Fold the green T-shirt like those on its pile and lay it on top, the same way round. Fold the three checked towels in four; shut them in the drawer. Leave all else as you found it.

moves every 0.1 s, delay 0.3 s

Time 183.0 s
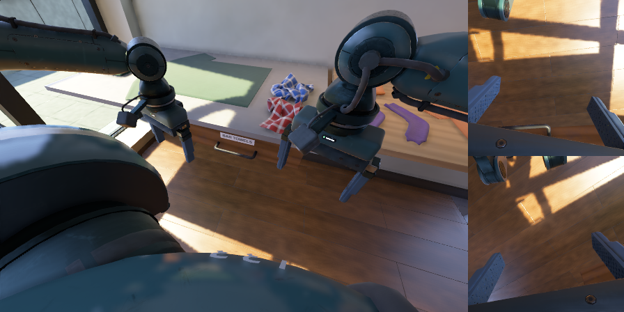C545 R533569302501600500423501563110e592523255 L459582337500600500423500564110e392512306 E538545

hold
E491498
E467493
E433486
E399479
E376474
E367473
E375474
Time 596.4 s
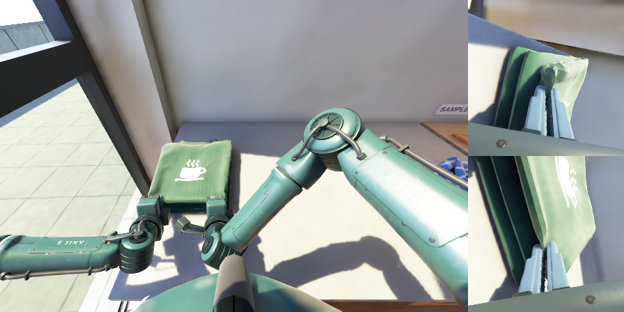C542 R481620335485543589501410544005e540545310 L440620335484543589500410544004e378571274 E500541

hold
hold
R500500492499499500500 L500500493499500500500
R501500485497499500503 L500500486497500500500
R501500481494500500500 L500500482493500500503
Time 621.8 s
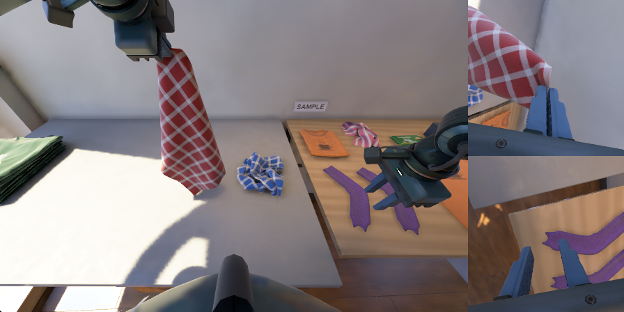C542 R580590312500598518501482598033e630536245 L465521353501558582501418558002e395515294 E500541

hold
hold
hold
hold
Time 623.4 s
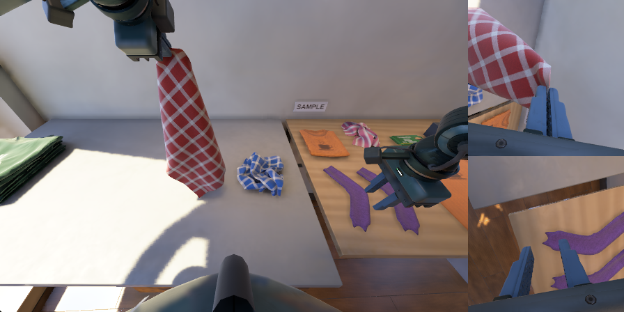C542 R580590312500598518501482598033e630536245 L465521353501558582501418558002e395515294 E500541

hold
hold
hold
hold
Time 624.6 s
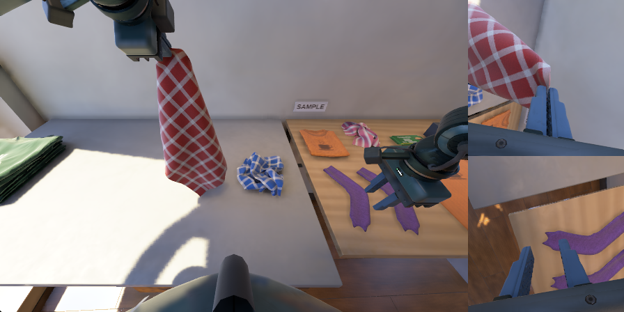C542 R580590312500598518501482598033e630536245 L465521353501558582501418558002e395515294 E500541

hold
hold
hold
hold
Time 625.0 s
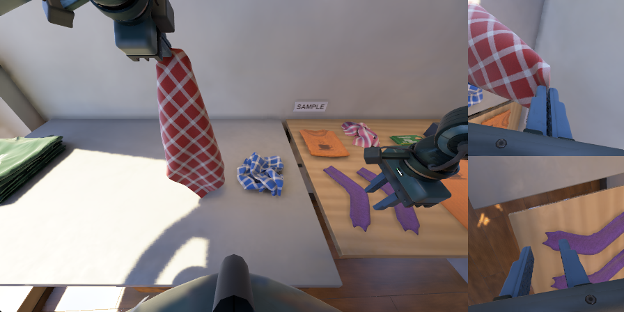C542 R580590312500598518501482598033e630536245 L465521353501558582501418558002e395515294 E500541

hold
hold
hold
hold
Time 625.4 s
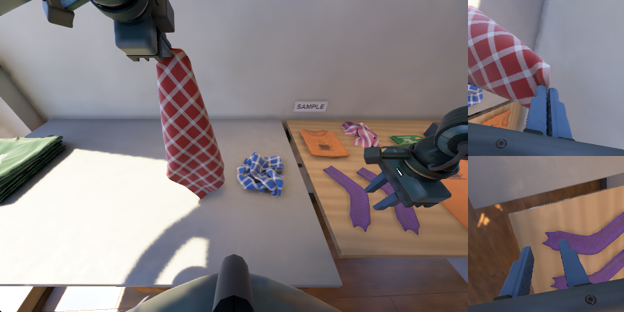C542 R580590312500598518501482598033e630536245 L465521353501558582501418558002e395515294 E500541

hold
hold
hold
hold
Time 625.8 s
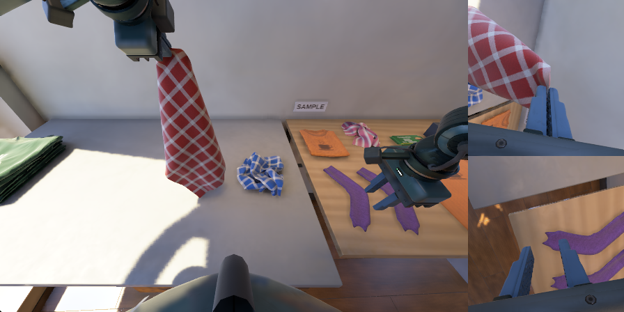C542 R580590312500598518501482598033e630536245 L465521353501558582501418558002e395515294 E500541

hold
hold
hold
hold
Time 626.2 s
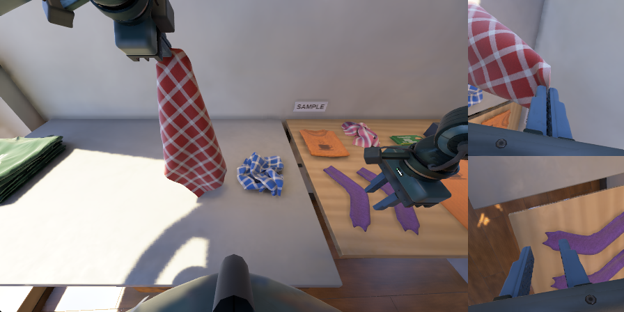C542 R580590312500598518501482598033e630536245 L465521353501558582501418558002e395515294 E500541

hold
hold
hold
hold
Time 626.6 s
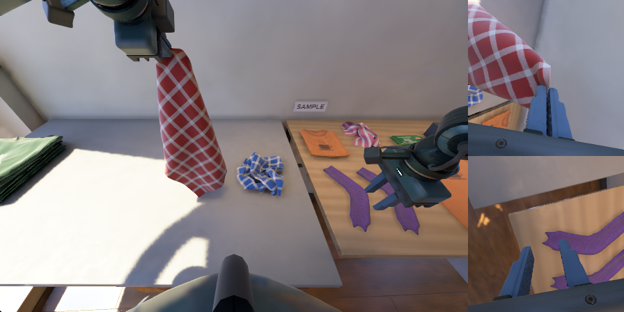C542 R580590312500598518501482598033e630536245 L465521353501558582501418558002e395515294 E500541

hold
hold
hold
hold
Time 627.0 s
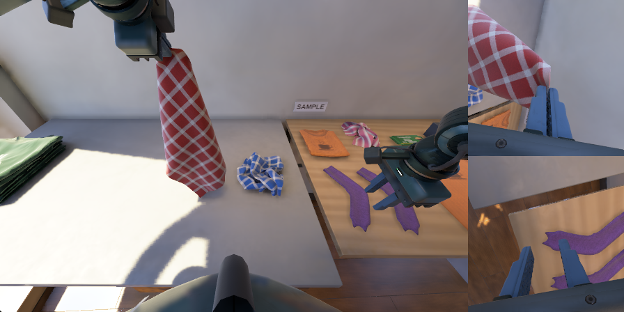C542 R580590312500598518501482598033e630536245 L465521353501558582501418558002e395515294 E500541

hold
hold
hold
hold
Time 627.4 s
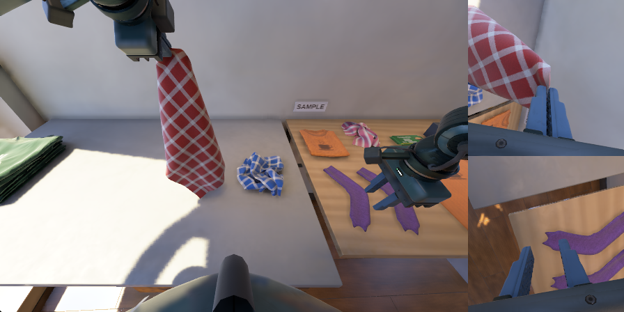C542 R580590312500598518501482598033e630536245 L465521353501558582501418558002e395515294 E500541

hold
R498500502499500502500 L502499499500503499500
R495500504499500506504 L504499498501507499500
R492501506499499509500 L506498498501511499500
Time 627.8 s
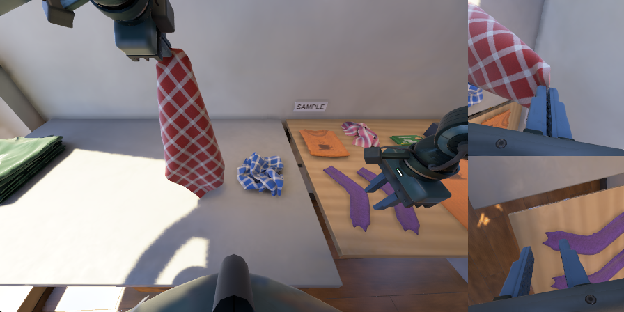C542 R580590312500598518501482598033e630536245 L465521353501558582501418558002e395515294 E500541

R491501507499499512506 L508497497501514499500
R489501508498499513500 L510496496501516499500
R489501508498499513503 L510497496501516499500
R489501508499499513500 L509498496501516499500
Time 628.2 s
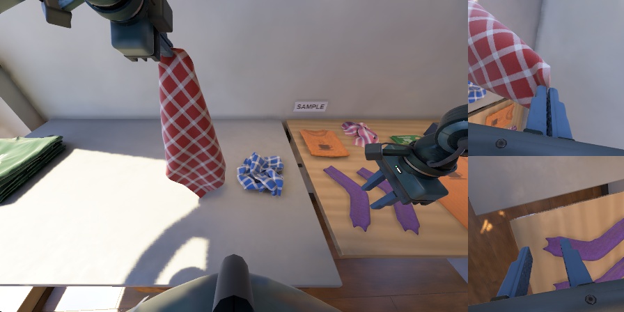C542 R578590313493598517502483599037e630536245 L466520352508557582505418557002e393517293 E500541

R490501508499499513500 L509498496501516499500
R490501508499499513500 L509497496501516499500
R489500508498499513505 L509496496501516499500
R489500508498499513500 L509497495501516499500
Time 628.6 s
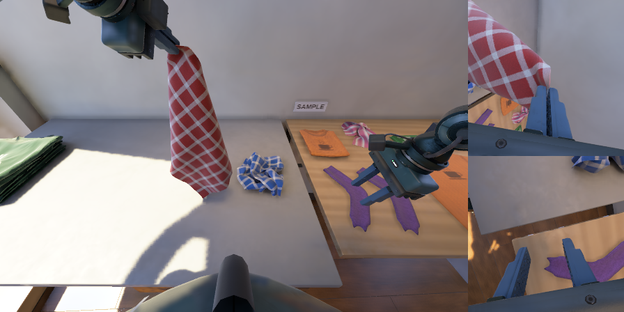C542 R573590317472595514504486599042e630536245 L471519350530556577519417553002e388522291 E500541

R489500508499499513500 L509497495502516499500
R490500508499499513500 L509497495501516499500
R490499508499500513504 L509497494501516499500e497505498
R490499508498499513500 L509498494501516499500
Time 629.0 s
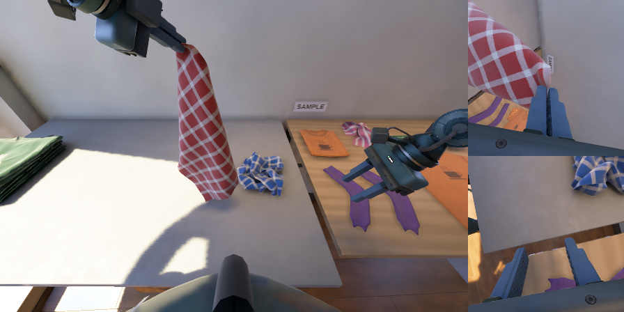C542 R569591321454588512504489599047e629536248 L475518348548555569529417547002e386525290 E500541

R490500507498499513503 L509497494501516499500
R490500508499499513500 L508497495501516499500
R490500508499499514500 L509497495501516499500
R490499508499499514500 L508497494501516499500
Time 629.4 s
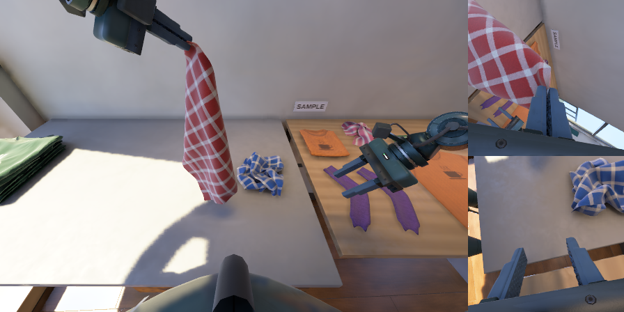C542 R564590324438578509505492600054e629537251 L478517346563554556538416538002e385528290 E500541

R491499507498499513505e497501510 L508498493501516499500
R491499508498499512500e496499512 L508498493501516499500
R491499508499499513500 L508498494501516499500
R491499508499499513500 L508497494501516499500
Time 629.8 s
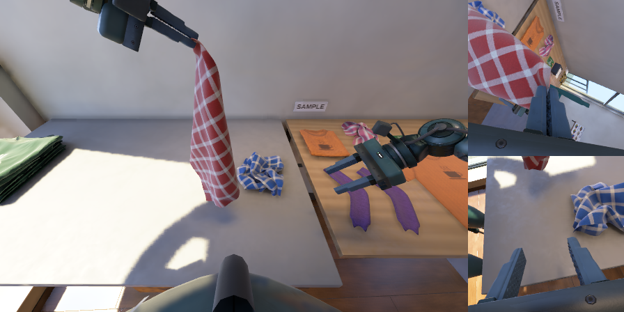C542 R560590328424564507505494600058e628538255 L482516343575552541545415527002e387531292 E500541

R491498508498500513505 L508498493501516499500
R491498508498499513500 L507497493501516499500
R491499508499499513500 L507498493501515499500e510501508
R492499507499499512500 L506498494501514499500
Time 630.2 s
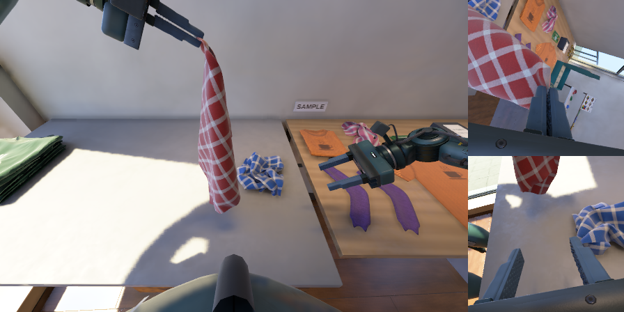C542 R556589331413549505504497600063e626539260 L485515340583551523549414515002e391534296 E500541

R493499506499500510500 L505498495501512499500
R495499504499500508500 L504498496500510500500
R497499503499500505503 L503499497500507500500
R498499502
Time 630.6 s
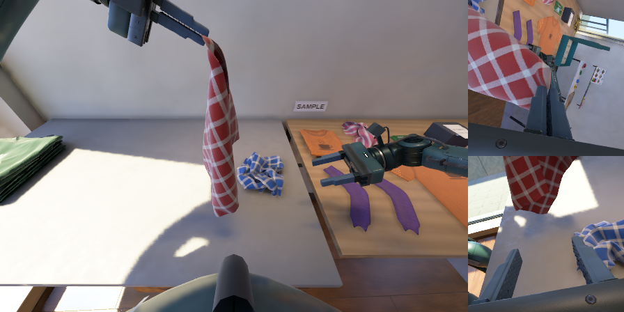C542 R553589334406534503503499600064e624542264 L487514338586550507550413504002e394534298 E500541

R499500500500500501500
hold
hold
hold
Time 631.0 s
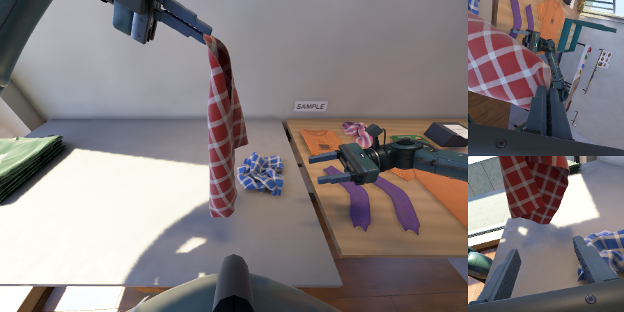C542 R551588336404527503503500600067e623544267 L489513337587550498550413499002e397535301 E500541

hold
hold
hold
hold
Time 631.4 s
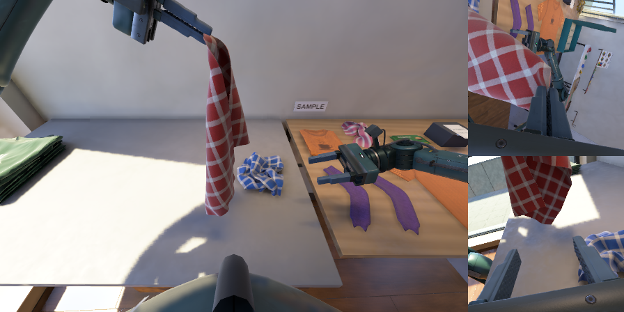C542 R551589335403526503503500600067e623544267 L489513337587550498550413499002e397535301 E500541

B500502500
B500505500
B500509500
B500513500
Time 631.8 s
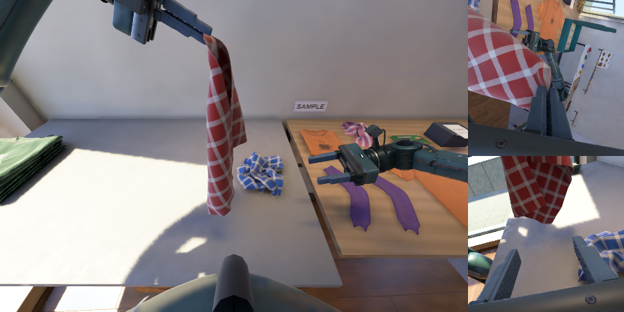C542 R551588335403526503503500600067e623544267 L489513337587550498550413499002e397535300 E500541

B500518500
B500521500
B500524500
B500527500
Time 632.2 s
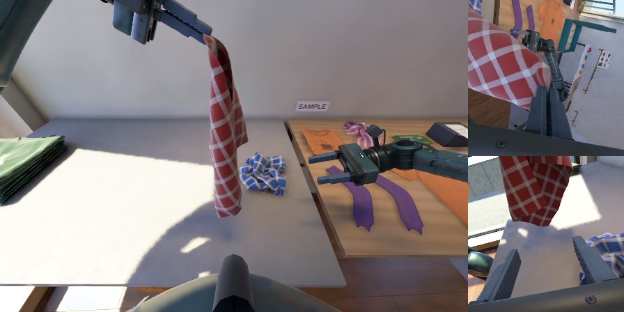C542 R551589335403526503503500600067e623544267 L489513337587550498550413499002e397535301 E500541

B500530500
B500532500
B500534500
B500536500
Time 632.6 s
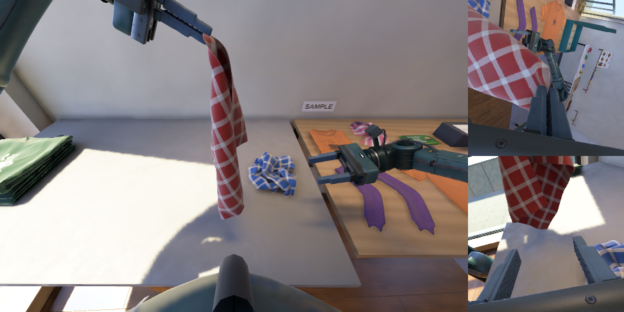C542 R551589335403526503503500600067e621544267 L489513337587550498550413499002e395535301 E500541

B500538500
B500539500
B500540500
B500540500
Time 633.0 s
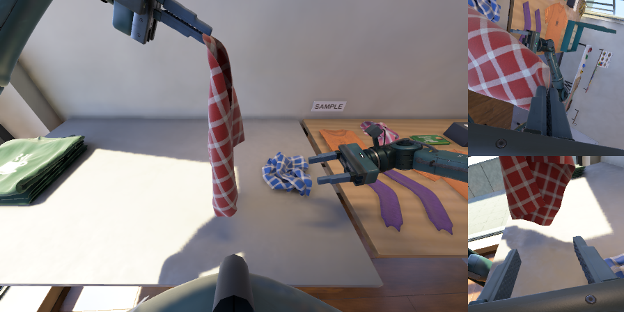C542 R551589335403526503503500600067e623544267 L489513337587550498550413499002e397535301 E500541

B500540500
B500539500
B500538500
B500537500
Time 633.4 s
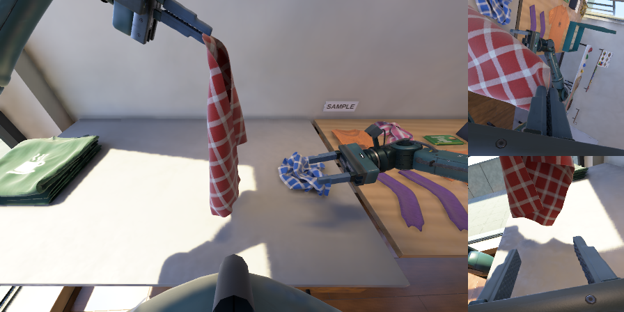C542 R551588335403526503503500600067e621544267 L489513337587550498550413499002e395535301 E500541

B500536500
B500534500
B500531500
B500529500
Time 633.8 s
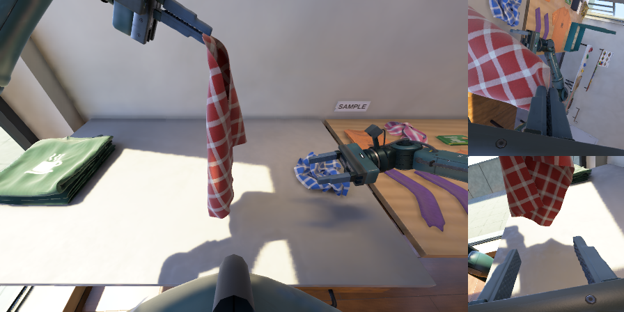C542 R551588335403526503503500600067e621544267 L489513337587550498550413499002e395535301 E500541

B500526500
B500523500
B500519500
B500516500
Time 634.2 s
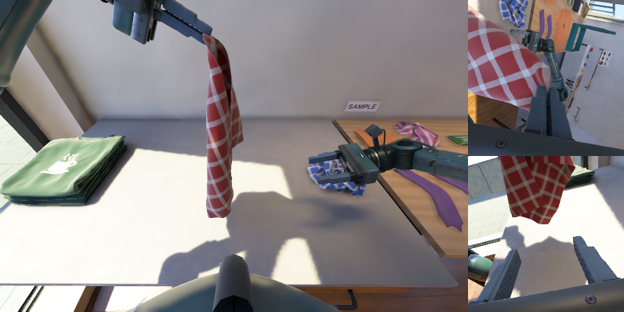C542 R551589335403526503503500600067e622544267 L489513337587550498550413499002e395535301 E500541

B500512500
B500508500
hold
B500503500
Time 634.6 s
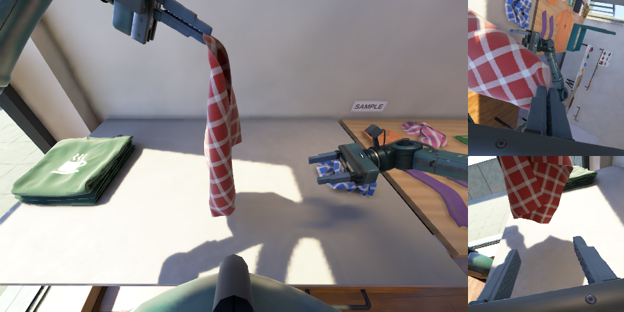C542 R551588335404526503503500600067e623544267 L489513337587549498549413499002e397535301 E500541

B501506500
B502511500
B503517500
B504523500
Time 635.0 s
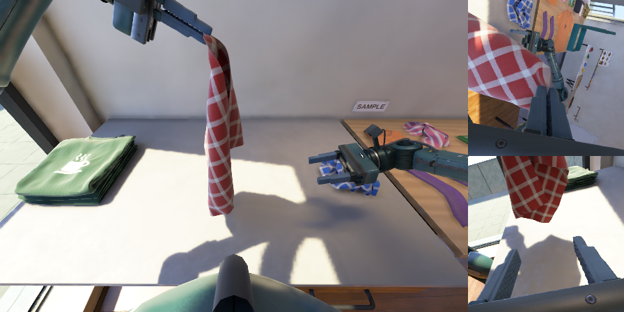C542 R551589335403526503503500600067e623544267 L489513337587550498550413499002e397535300 E500541

B504528500
B505531500
B505534501
B506536501
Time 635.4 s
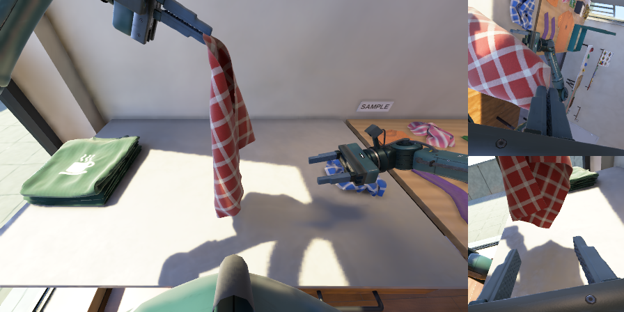C542 R551589335403526503503500600067e621544267 L489513337587550498550413499002e395535301 E500541

B506537500
B506537500
B506537500
B506535500
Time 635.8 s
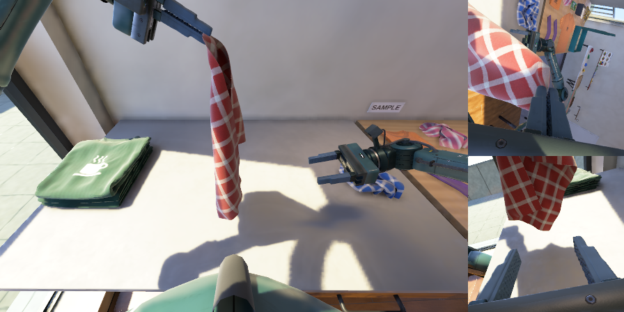C542 R551588335403526503503500600067e621544267 L489513337587550498550413499002e395535301 E500541

B505532500
B505529501
B504524501
B503520500
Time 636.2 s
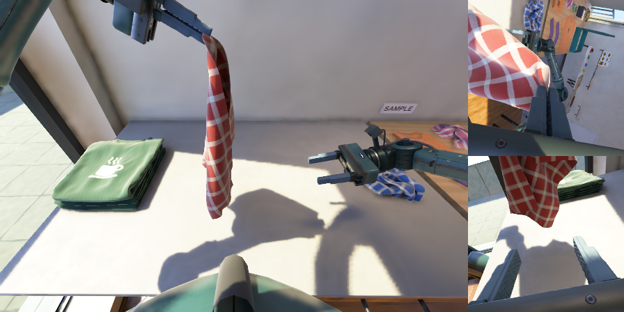C542 R551588335404526503503500600067e622544267 L489513337587549498549413499002e395535301 E500541

B502514500
B502509500
hold
L501500500
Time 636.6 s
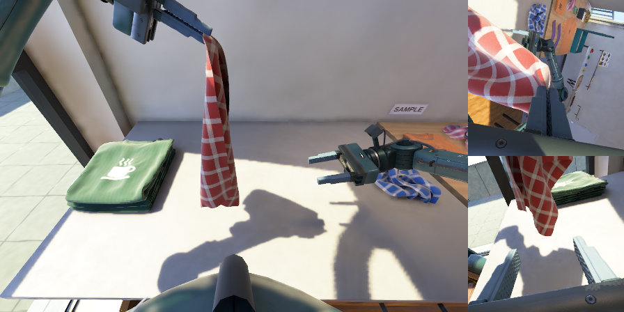C542 R551588335404526503503500600067e623544267 L489513337587549498549413499002e396535301 E500541

hold
hold
hold
hold
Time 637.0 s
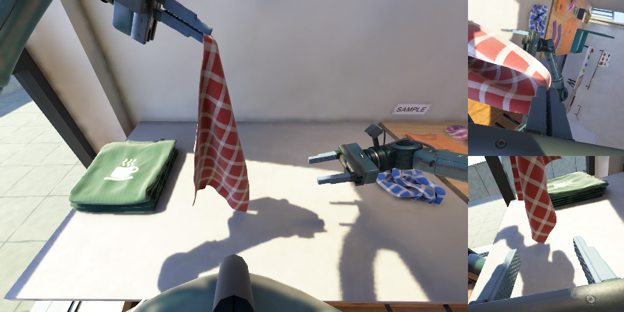C542 R551589335403526503503500600067e623544267 L489513337587550498550413499002e397535300 E500541

hold
hold
hold
hold
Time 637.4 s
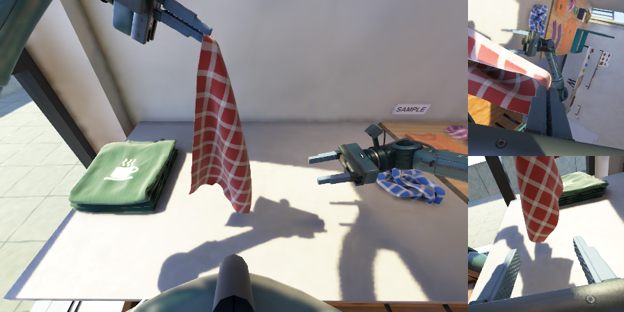C542 R551588335403526503503500600067e623544267 L489513336587550498550413499002e397535300 E500541

hold
hold
hold
hold
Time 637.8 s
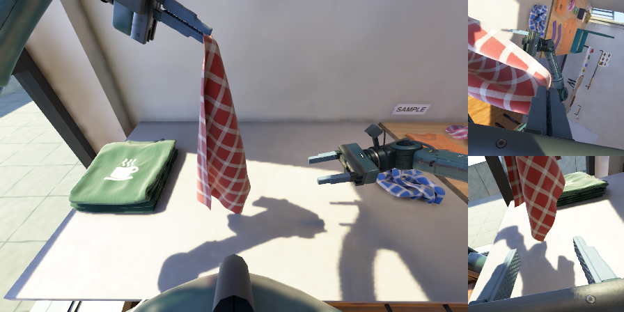C542 R551588335403526503503500600067e623544267 L489513336587550498550413499002e397535300 E500541

hold
hold
hold
hold
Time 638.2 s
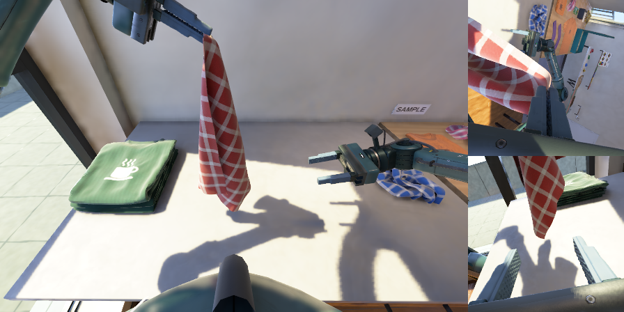C542 R551588335403526503503500600067e623544267 L489513336587550498550413499002e397535300 E500541

hold
hold
hold
hold
